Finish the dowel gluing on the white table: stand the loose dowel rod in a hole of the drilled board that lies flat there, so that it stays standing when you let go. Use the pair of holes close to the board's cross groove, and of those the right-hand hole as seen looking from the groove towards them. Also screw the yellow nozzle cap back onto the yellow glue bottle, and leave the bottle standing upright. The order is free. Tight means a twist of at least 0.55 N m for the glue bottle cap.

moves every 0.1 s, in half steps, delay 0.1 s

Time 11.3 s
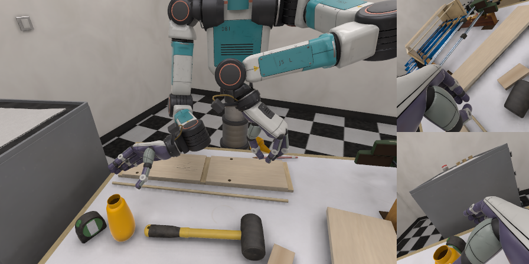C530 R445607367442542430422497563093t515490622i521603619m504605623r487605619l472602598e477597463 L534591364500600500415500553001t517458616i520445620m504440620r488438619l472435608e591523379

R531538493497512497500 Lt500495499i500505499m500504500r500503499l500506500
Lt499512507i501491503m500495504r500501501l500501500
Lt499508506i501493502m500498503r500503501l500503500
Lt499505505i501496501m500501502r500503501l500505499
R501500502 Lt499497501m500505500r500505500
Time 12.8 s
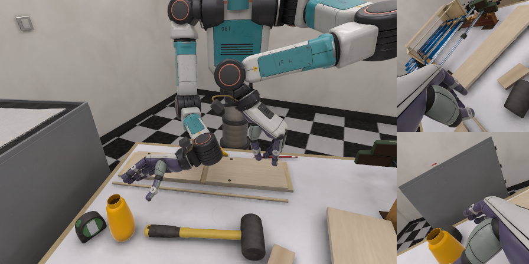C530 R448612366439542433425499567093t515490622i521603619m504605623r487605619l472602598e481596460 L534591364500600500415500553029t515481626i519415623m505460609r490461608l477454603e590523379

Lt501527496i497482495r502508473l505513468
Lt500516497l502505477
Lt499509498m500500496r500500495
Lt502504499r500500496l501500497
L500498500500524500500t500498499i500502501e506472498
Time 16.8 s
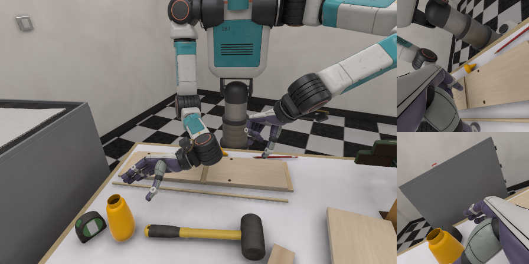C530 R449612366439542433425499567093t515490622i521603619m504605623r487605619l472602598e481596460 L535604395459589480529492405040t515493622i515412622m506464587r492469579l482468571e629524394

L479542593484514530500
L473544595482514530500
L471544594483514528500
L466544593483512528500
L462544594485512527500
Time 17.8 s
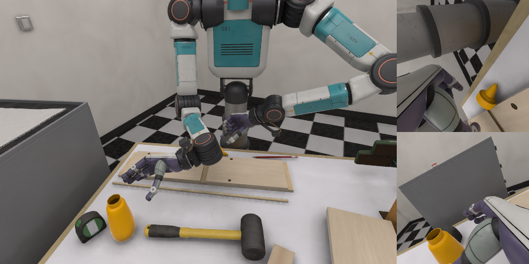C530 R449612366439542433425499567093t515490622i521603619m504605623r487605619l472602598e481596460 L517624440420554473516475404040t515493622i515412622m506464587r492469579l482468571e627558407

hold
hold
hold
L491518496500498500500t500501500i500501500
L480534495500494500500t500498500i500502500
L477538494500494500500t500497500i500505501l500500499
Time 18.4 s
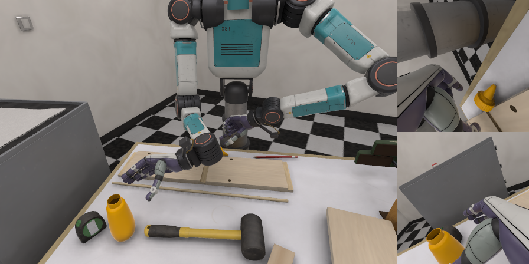C530 R449612366439542433425499567093t515490622i521603619m504605623r487605619l472602598e481596460 L515628440421554471517475405040t515493622i515413622m506464587r492469579l482468571e625561408

L481536493500494500500t500498500i500501500l500499500
L486530496
L489522497
L491518498
L493518498
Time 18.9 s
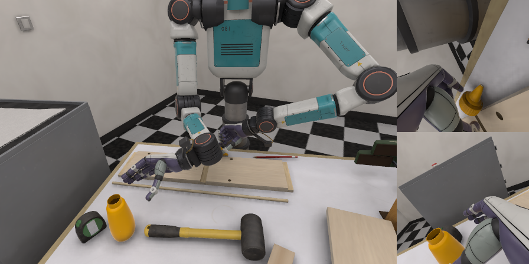C530 R448612366439542433425499567093t515490622i521603619m504605623r487605619l472602598e481596460 L511635438422554469520475405037t515491622i515414623m506464587r492469578l482467570e621566409

hold
hold
hold
L500500500t500499500i500504500
Lt500498500i500506500
Lt500497500
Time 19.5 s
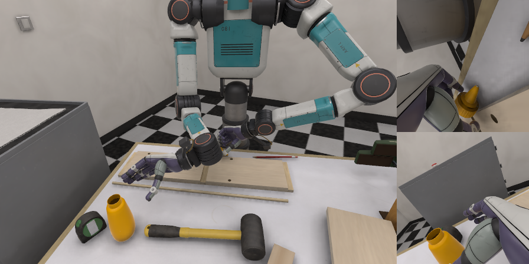C530 R449612366439542433425499567093t515490622i521603619m504605623r487605619l472602598e481596460 L510637438422554469520475405034t515490622i516418623m506464587r492469578l482467570e620566409

Lt500497500i499506500
Li499506500
Lt500497500i500506500
Lt500497500i500505500
Lt500496500i500504500
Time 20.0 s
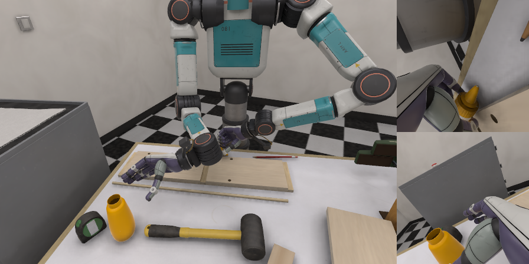C530 R449612366439542433425499567093t515490622i521603619m504605623r487605619l472602598e481596460 L510637438422554469520475405026t515486622i515426623m506464587r492469578l482467570e620566409

Lt500496500i500499500
Lt500496500
Lt500496500
Lt500496500
Lt500499500
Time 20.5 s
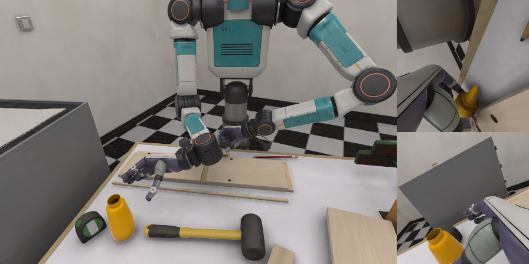C530 R449612366439542433425499567093t515490622i521603619m504605623r487605619l472602598e481596460 L510637438422554469520475405022t515481622i515424623m506464587r492469578l482467570e620566409

Lt501495499i501506500m500500499r500500499l501500500
Lt501489498i501512499m500502496r500501496l501501497
Lt501485496i501516498m500502496l502501496
Lt501485496i501515498m500502496r500501496
Lt502483496i502516498m500502496r500501496l502500496
Lt501484496m500502496r500501496l501501496
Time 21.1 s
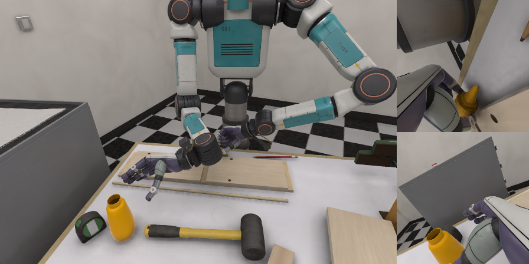C530 R449612366439542433425499567093t515490622i521603619m504605623r487605619l472602598e481596460 L511637438422554469520475405018t515479622i515427623m506466582r492470575l483468566e620566409

Lm500501496r500501496l501501496
Lm500501496r500501496l501501496
L500488500i501516497m500501496r500501496l501500496
L500470500m500501496r500501496
L501460498501498498500m500501496r500501496l500500498
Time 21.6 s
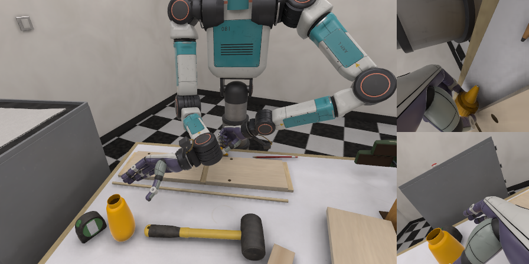C530 R448612366439542433425499567093t515490622i521603619m504605623r487605619l472602598e481596460 L511635438422554469520475405017t515479622i515427623m507468576r492471569l484470560e621565409

L503460495503498497500
L506466492506496492500m500500497r500500497l500500498
L511476488510494485500
L514486483515490479500
L516494477518488474500m500499498r500499498e495484483
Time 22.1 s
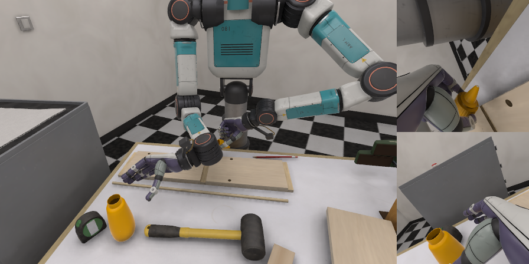C530 R449612366439542433425499567093t515490622i521603619m504605623r487605619l472602598e481596460 L513627436428563470522479405017t515479622i515427623m507468571r492472565l483469557e623561406

L518498476519488472500e493482481
L519500478519488472500
L518500476519488472500
L518500476520488469500
L518500474520488469500
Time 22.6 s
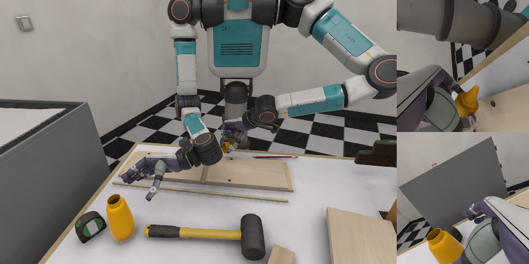C530 R449612366439542433425499567093t515490622i521603619m504605623r487605619l472602598e481596460 L519627429451584476529490405017t515479622i515427623m507467570r492471564l483469556e620555400

L518500474519488472500
L520500476519488472500
L520500476519488472500
L518500474519488472500
L518502474519488472500
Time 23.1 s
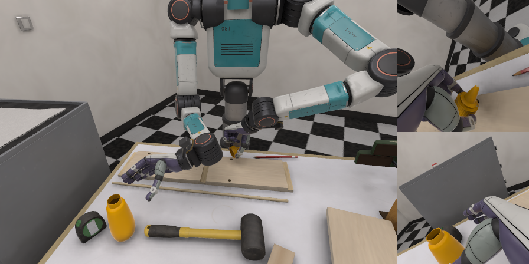C530 R449612366439542433425499567093t515490622i521603619m504605623r487605619l472602598e481596460 L525628423478597489538498408017t515479622i515427623m507467570r492471564l483469556e616551395

L518502474520488469500
L518502476520488469500
L519502474519486472500
L520504476519486472500
L520504476518488470500
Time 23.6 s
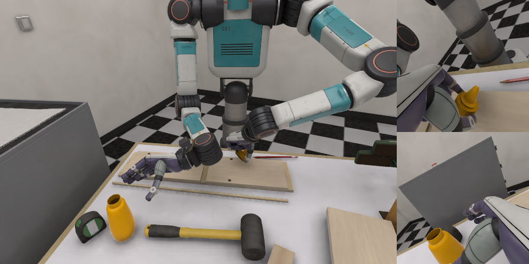C530 R448612366439542433425499567093t515490622i521603619m504605623r487605619l472602598e481596460 L531629416506600507549503413017t515479622i515427623m507467570r492471564l483469556e610550392

L518504474518488470500
L517504472519488472500
L519504474519488472500
L519504474519488472500
L519504474519488472500
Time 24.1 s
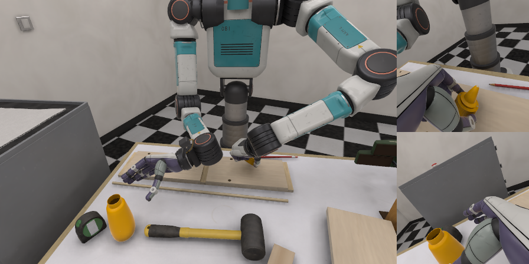C530 R449612366439542433425499567093t515490622i521603619m504605623r487605619l472602598e481596460 L537630410530592526560503420017t515479622i515427623m507467570r492471564l483469556e603551390

L520506476518488470500
L520506476518488470500e467504493
L515504481514490477500e473502493
L507502490
L502500499501500498500
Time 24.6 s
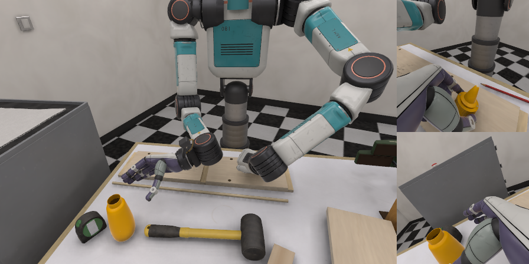C530 R448612366439542433425499567093t515490622i521603619m504605623r487605619l472602598e481596460 L542631404547577544568500427017t515479622i515427623m507467570r492471564l483469556e597552389

hold
hold
L500508500t501486497i502514498r499500498
L500514500t501487497i502513498
L500516500t501488498i502512499
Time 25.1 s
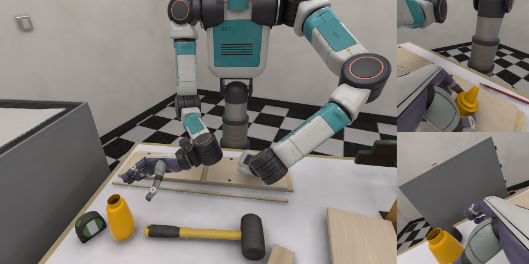C530 R449612366439542433425499567093t515490622i521603619m504605623r487605619l472602598e481596460 L543632404547576544568500427017t515479622i515427623m507467570r492471564l483469556e596553389

L500516500t500488498i501511499
L500512500t500489498
L498508501i501511499
L498506499
L498506499i501510499
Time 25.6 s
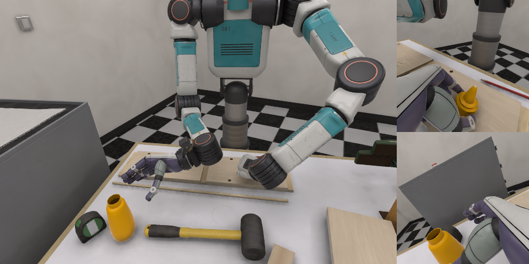C530 R448612366439542433425499567093t515490622i521603619m504605623r487605619l472602598e481596460 L542635404547576544568500427017t514480622i515427623m507467570r492471564l483469556e594555390

L498506499t501490498
L498506501t500492498i501508499r500500499
Lt498497500i500502500
L502504501t498500500i500499500r499500500
Lt498500500i500499500r499500500
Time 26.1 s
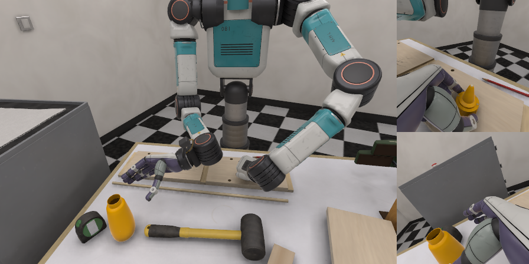C530 R448612366439542433425499567093t515490622i521603619m504605623r487605619l472602598e481596460 L542636404548576544568500427018t517480622i516426623m507467570r492472564l483469556e593556390

Lt498501500i500499500r500500499
Lt497502500r500500499
Lt497504500i500497500
Lt497508500i500493499m500500504r500500503l500500503
Lt496513500i500489499m500499507r500501505l500500508
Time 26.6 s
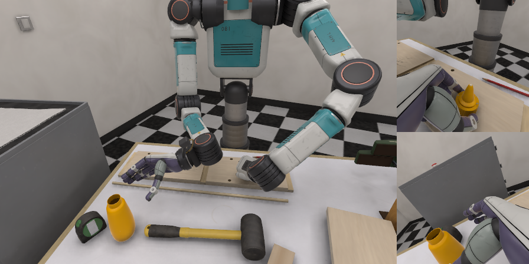C530 R448612366439542433425499567093t515490622i521603619m504605623r487605619l472602598e481596460 L541636404548576544568500427020t518481622i516423623m507467570r492472564l483469556e593556390

Lt495518499i499487498m500498512r500498509l500500507
Lt495518499i500492499m500498511r500499506l500499509
Lt494515499i500499500m500497508r500499504
L502498499499500502500t494511499i500501501m500498505r500499503l500499505
L502480499493498506500t494511499i500498500r500499503l500498504
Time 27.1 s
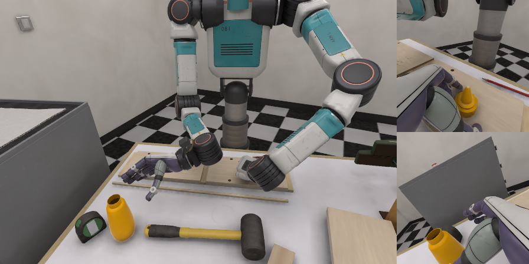C530 R448612366439542433425499567093t515490622i521603619m504605623r487605619l472602598e481596460 L542636404548576544568500427046t517499621i515411622m507465584r492471574l482469567e594556390

L504458499489496512500t495512498i500494499l500499502
L504452501484494517500t501501501m499500501r499499502l500499502
L504460505480494518500t503494501e563460501
L504468505477492521500t503491502
L503472503476492524500t502494501l500500501
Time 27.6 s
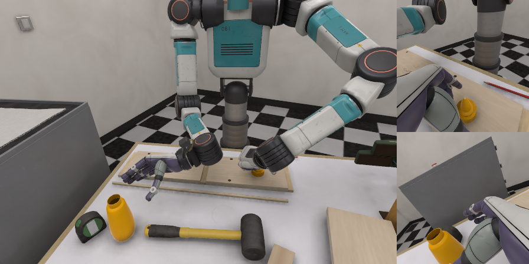C530 R449612366439542433425499567093t515490622i521603619m504605623r487605619l472602598e481596460 L542627404535588533571498430054t514504621i515406621m506464586r491469578l482468570e609546390

L506474505476492524500
L505476503475492522500
L503476503475492522500
L504476505476492524500
L504478505476492524500
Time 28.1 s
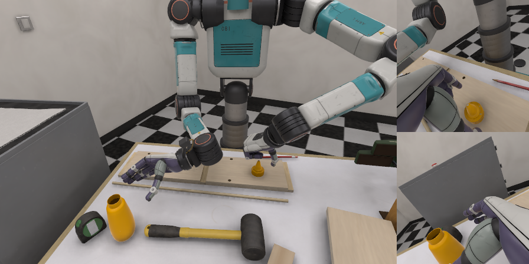C530 R448612366439542433425499567093t515490622i521603619m504605623r487605619l472602598e481596460 L542620404513598513577498436050t515500622i515406621m506464586r491469578l481468570e626541397

L504480505477492521500
L503486503487494514500
hold
L500500500500500500500
hold
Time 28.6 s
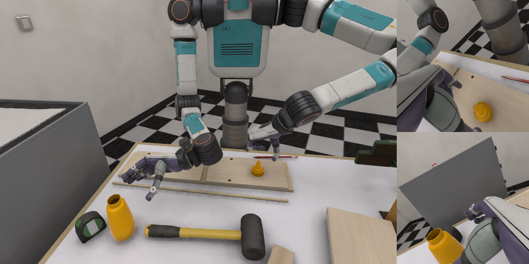C530 R449612366439542433425499567093t515490622i521603619m504605623r487605619l472602598e481596460 L542617404500600500580500440050t515500622i515406621m506464586r491469578l481468570e633539401

hold
hold
Lt500501500i501498500m500498505r500500501
Lt500504500i502495499m499486520r499497513l500499505
Lt500507500i504493498m498467532r497479534l498491521
Lt500508500i505493498m498448530r496445541l492461534
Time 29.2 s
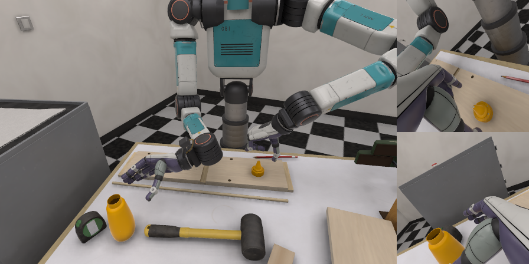C530 R449612366439542433425499567093t515490622i521603619m504605623r487605619l472602598e481596460 L542617404500600500580500440058t515502622i517402621m505457600r490467587l482467574e633539401

Lt500506500m499445517r498434527l490442525
Lm500468505r499449508l492443507
Lm500481499r500475497l498470497
Lr500490497l501487495
R498500501t500502500i500499501m500498500r500498500l500499501 L501500502500494500500t500499500i500501501m500500499r500498498l501500500
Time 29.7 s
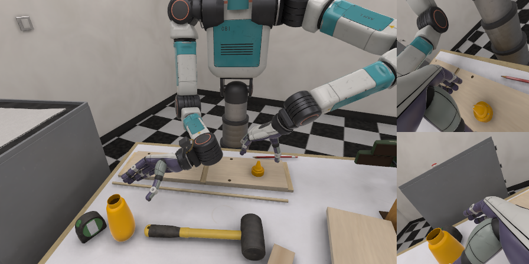C530 R449612366439542433425499567093t515490622i521603619m504605623r487605619l472602598e481596460 L542617404500600500580500440093t515510622i521397619m504398623r487397621l471404601e633539401

R494508493t500505500i500496501m500495500r500495500l500497502 L500500500500464500500t500495500i500505502m500507500r500503499l501504502e521492515
R488516489m500495500 L501500502500432500500t500492500i500508502m500510500r500508499l500507503e539496535
R487518485t500504500i500497501m500496500r500497500l500497501 L501498502500420500500t500490500i500509503m500511500r500510500l500504502e546524558
R488518487 L499498502500420500500t500489500i500510502m500510500r500510500l500503501e544548573
R488518487r500499500 L501500502498420501500t500490500m500505500r500505500l500502501
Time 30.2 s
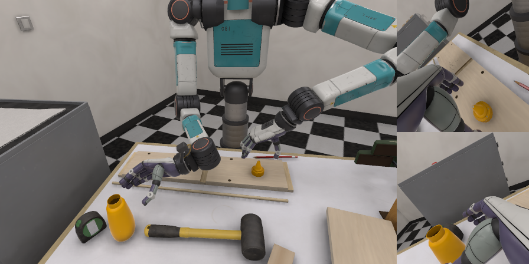C530 R446616363439542433426499567089t515496622i521599620m504600623r488600620l472598600e481595457 L542617404501600501599499485079t515500622i521406622m504408623r487405619l472409603e642543412

R487518485t500502500i500501500m500499500 L502500499498420501500t500496500i500502501m500504500r500505500l500502501
R487520485t500499500i500499500l501499501 L500498500498418501500t500498500i500503501r500504500
R487520485t500499500 L500498500498412501500t500499500l500501501
R487520485t500499500 L498498499498402501500t500501500
R487518485l500501500 L498500499498394501500t500494500i500505501m500502500
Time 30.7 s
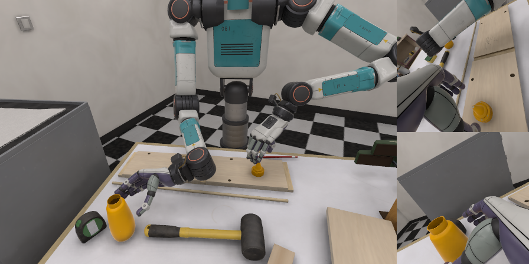C530 R443621359439542433425499567088t515496622i521598621m504599623r488599620l472597601e480593453 L542617405500600501580500559065t515493622i521413623m504413623r487412619l472411604e643558426

R487518485 L499500498498392499500t500499500i499500500m501500500
R488516487 L500508500499410498500t500495500i500501500m500501500
R488514489 L497532503499450498500t500501500i500498500m500499500
R491512490499500498500 L497550503
R493512491 L499548502
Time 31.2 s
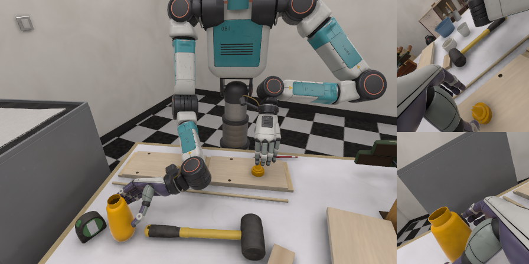C530 R439626355439542433425500567088t515496622i521598620m504599623r488599620l472597601e479591448 L542622404499600500521500598061t515490622i521414623m504414623r487412619l472411604e630577435

R493510490 L499540502e497506503
R491510490e517496487 L499534502e496504501
R492510494e527496492 L500532500
R498506499e515498496 L500532500
L500526500
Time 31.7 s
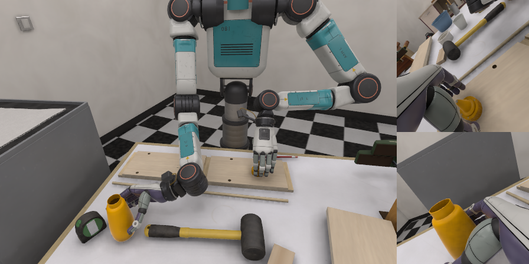C530 R437629353440543433426500567088t515496622i521598620m504599623r488599620l472597601e482590446 L541632405500600500521500598063t515491622i521413623m504413623r487412619l472411604e629578436

L500512500
L501502502
L501500502
Rt500502500i500484503m500497500r500498500l500498501 Lt500497500m500503500r500503500l500502501
Rt500505500i500482503m500495500r500496500l500496502 Lt500495500i500503500m500505500r500505500l500504501
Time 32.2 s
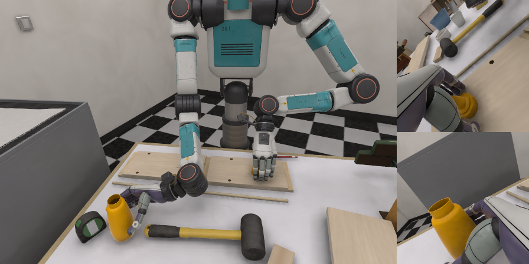C530 R437629353440542433426500567087t515496622i521598621m504599623r488599620l472597601e482590446 L541635405500600500521500598063t515491622i521413623m504413623r487412619l472411604e629578437

Rm500495500r500496500 Lm500505500r500505500l500504501
Rt500505500i500496500m500495500r500496500l500496502 Lm500505500r500505500l500503501
Rt500504500i500504500m500495500r500496500l500496502 Li500503500m500505500r500505500l500501500
Rt500504500m500495500r500496500l500496502 Lt500499500i500503500m500505500r500505500l500501500
Rt500504500m500495500r500496500l500496501 Lt500498500i500503500m500505500r500505500l500502501
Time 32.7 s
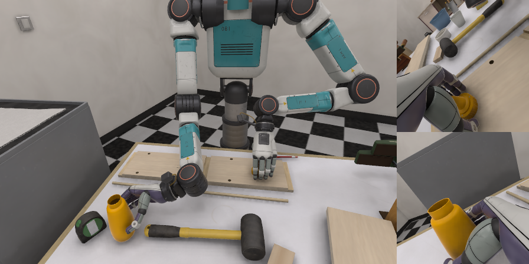C530 R437629353440542433426500567070t515503622i521584623m504591623r488593620l472591604e482590446 L541635405500600500521500598052t515486622i521417623m504421623r487420620l472416606e629578437

Rt500504500i500503500m500495500r500496500l500496501 Lt500497500i500503500m500505500r500505500l500499500
Rt500504500m500495500r500496500 Lt500497500i500503500m500505500r500505500l501500500
Rt500504500m500495500r500496500l500501500 Lt500497500i500503500m500505500r500505500l500503501
Rt500504500i500501500m500495500r500496500 Lt500497500i500503500m500505500r500505500
Rt500504500m500495500r500496500l500501500 Lt500497500i500504500m500505500r500505500
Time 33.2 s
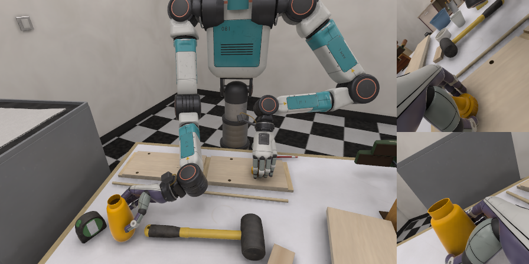C530 R437629353440542433426500567062t515508622i521588623m504583623r488587620l472588605e482590446 L541635405500600500521500598043t515483622i521422623m504428623r487428620l472418606e629578437

Rt500502500i500499500m500499500r500495500l500497501 Lt500501500i500505500m500500499r500505500l500504501
Rt500511499i500494500m500497499r500496500l500493502 Li500507500r500505500l501505501
Rt501521497i499489501m500494499r500498500 Li500507500r500505500l501505501
Rt501524496i499489501m500493499r500497500 Lt500500499i500507500r500505500l500505501
Rm500491498 Lt500495499i500504499m500499500r500501500l500506500
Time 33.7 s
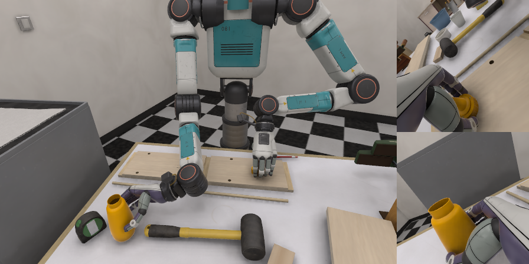C530 R437629353440542433425500567056t516512622i521583623m504583623r488584620l472582606e482590446 L541635405500600500521500598040t515485623i521430623m504429622r487436620l473425608e629578437

Rt501523496i500490500m500489499l500498500 Lt501486498i500505499m500501500r500498500l500507500
Lt501479496i500508498m500503500
Rt500524495m500490499 Lt502480495i499511498m500504499r500499500l500503500
Ri500492500r500496500 Lt502481495i499515497m500506498l500502500
Lm500507498r500502500l500502500
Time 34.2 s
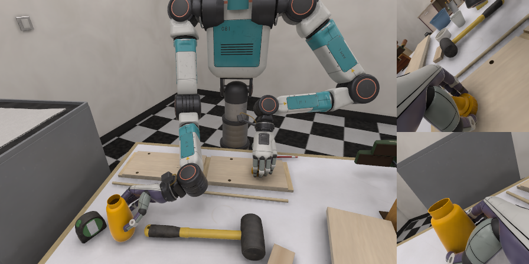C530 R437629353440542433426500567055t516512622i521581624m504582623r488584620l472580606e482590446 L541635405500600500521500598036t515480622i521429623m504428623r487435620l473433608e629578437

Li499516497
Lt501481495
Lt501480495
Lt502479495m501507499e499496490
Lt502478494i500516496m501507498e500484465
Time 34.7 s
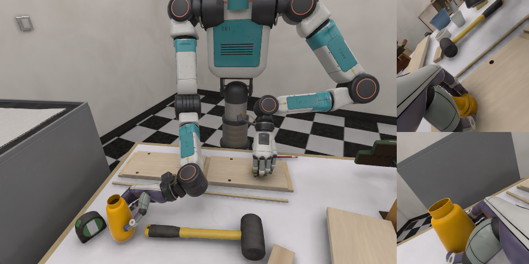C530 R437629353440543433426500567055t516512622i521581624m504582623r487584620l472580606e482590446 L541635405500600500521500598036t515480622i521430623m503429622r487437620l472434608e629578436

Le499474446
Lt502477494e496472441
Le492470442
Le490470443
Lt502479494i498514497e486468444
